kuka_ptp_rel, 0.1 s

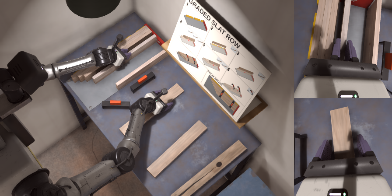R joints 47 -1 -70 40 -7 -38 -106, 694 -12 23, 79 3 -62, 4 -100 0, 72. L joints 31 22 -32 67 11 -40 -150, 692 278 66, 77 1 -64, 1 -100 0, 16. Torso joints 505. Camera 171 -643 1800, 24 35 -91, 79 -61 -3

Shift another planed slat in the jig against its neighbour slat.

R: PTP_REL {A1 -0.06, A2 0.03, A3 -0.01, A4 0.12, A5 -0.03, A6 -0.08, A7 0.03}
R: GRIP(41.5)
L: PTP_REL {A1 -0.08, A2 0.06, A3 0.00, A4 0.10, A5 0.00, A6 -0.03, A7 0.02}
L: GRIP(31.5)
